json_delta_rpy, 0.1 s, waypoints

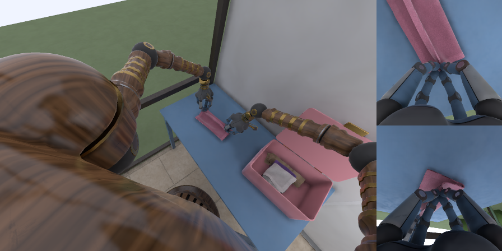R 657 92 851, -7 36 -93, -86 46 24, 1, tips 0 -11 180, 12 4 180, 0 10 177, -10 0 179. L 716 328 853, -17 -20 -97, -98 -8 19, 5, tips 0 16 178, 13 2 180, 3 -9 178, -10 -3 179. Base. Head 35 58. Camera 96 42 1685, 43 30 -85, 57 -82 0

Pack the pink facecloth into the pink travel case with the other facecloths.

{"right": {"position": {"x": 3.2, "y": -0.7, "z": -2.4}, "rotation": {"roll": -0.6, "pitch": -0.4, "yaw": -0.1}, "thumb": {"thumb_x": 0.0, "thumb_y": 13.1, "thumb_z": -7.4}, "index": {"index_x": -18.8, "index_y": -4.0, "index_z": -10.7}, "middle": {"middle_x": 0.1, "middle_y": -12.9, "middle_z": -7.7}, "ring": {"ring_x": 15.6, "ring_y": 0.3, "ring_z": -9.4}}, "left": {"position": {"x": 1.8, "y": -2.0, "z": -2.0}, "rotation": {"roll": 0.1, "pitch": 0.0, "yaw": 0.0}, "grip": 0.00, "thumb": {"thumb_x": 0.0, "thumb_y": -8.7, "thumb_z": -4.7}, "index": {"index_x": -18.7, "index_y": -1.3, "index_z": -11.0}, "middle": {"middle_x": -2.8, "middle_y": 13.1, "middle_z": -8.0}, "ring": {"ring_x": 14.8, "ring_y": 3.0, "ring_z": -8.8}}, "base": {"forward": 0.4, "left": -0.1, "turn_left": 0.0}, "head": {"pan": -0.1, "tilt": 0.0}}
